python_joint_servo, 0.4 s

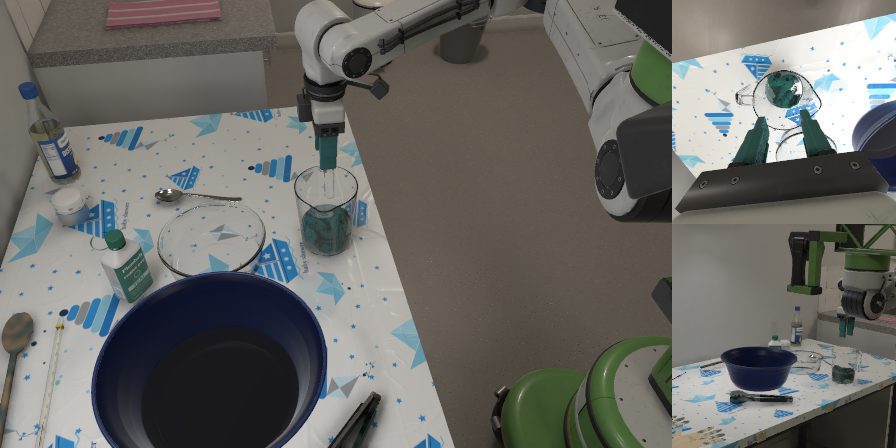R joints 100 102 -98 119 96 -77 17, 644 -368 222, 1 0 -100, 0 100 0, 45. Torso joints 402. Camera 759 392 820, -12 -69 -71, -99 17 1
arm.servo_j([1.742, 1.780, -1.714, 2.070, 1.684, -1.342, 0.304])
arm.gripper.move(0.045)
torso.move(0.402)

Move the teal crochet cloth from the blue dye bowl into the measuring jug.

arm.servo_j([1.751, 1.839, -1.629, 2.056, 1.779, -1.396, 0.282])
arm.gripper.move(0.094)
torso.move(0.403)
